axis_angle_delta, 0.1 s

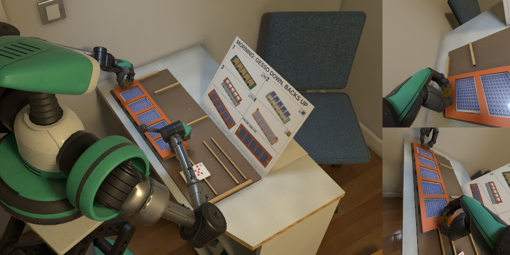R 437 -19 825, -1 0 -100, 84 54 -1, 20, tips 14 28 124, 24 64 125, 7 63 125, -10 41 58, -22 41 52. L 543 343 825, -1 0 -100, -99 -17 1, 20, tips 15 -30 124, 24 -65 126, 6 -65 125, -10 -41 57, -21 -40 52. Base. Camera -325 -750 2099, 51 44 -74, 66 -75 1

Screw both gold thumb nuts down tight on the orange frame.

right position: 0.0 0.1 0.1; rotation: 0.02 -0.02 -1.00 18.0; gripper: 0.6; thumb: 0.3 1.3 -0.3; index: -0.1 -0.5 -0.2; middle: 0.0 -0.5 -0.2; ring: 0.0 0.1 -0.1; little: 0.0 0.0 0.0
left position: 0.1 -0.1 0.1; rotation: -0.04 -0.04 -1.00 17.0; gripper: 0.5; thumb: 0.1 -1.2 -0.4; index: -0.1 0.8 -0.3; middle: 0.0 0.7 -0.2; ring: -0.1 -0.1 -0.1; little: 0.0 0.0 0.0
base: 0.0 0.0 0.0
